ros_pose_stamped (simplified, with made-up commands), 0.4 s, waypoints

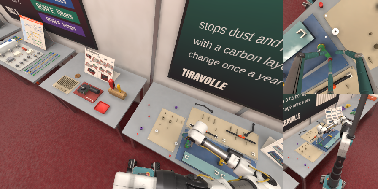R 372 -346 60, 0 -1 -100, 100 5 0, 37, tips 0 -25 199, 23 13 199, -22 11 199. Base. Camera 45 0 1180, 55 8 -83, 13 -99 0
pose: {position: {x: 0.3722, y: -0.3456, z: 0.0600}, orientation: {x: 0.687, y: 0.726, z: -0.002, w: 0.004}}
gripper: {position: 0.0372}
thumb: {thumb_x: 0.0000, thumb_y: -0.0246, thumb_z: 0.1991}
index: {index_x: 0.0226, index_y: 0.0129, index_z: 0.1993}
middle: {middle_x: -0.0216, middle_y: 0.0111, middle_z: 0.1988}
base: {forward: 0.0000, left: 0.0000, turn_left: 0.000}

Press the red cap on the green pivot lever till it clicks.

pose: {position: {x: 0.3709, y: -0.3466, z: 0.0712}, orientation: {x: 0.688, y: 0.726, z: -0.001, w: -0.002}}
gripper: {position: 0.0497}
thumb: {thumb_x: 0.0000, thumb_y: -0.0362, thumb_z: 0.2010}
index: {index_x: 0.0228, index_y: 0.0129, index_z: 0.1994}
middle: {middle_x: -0.0266, middle_y: 0.0171, middle_z: 0.2018}
base: {forward: 0.0001, left: 0.0001, turn_left: 0.000}
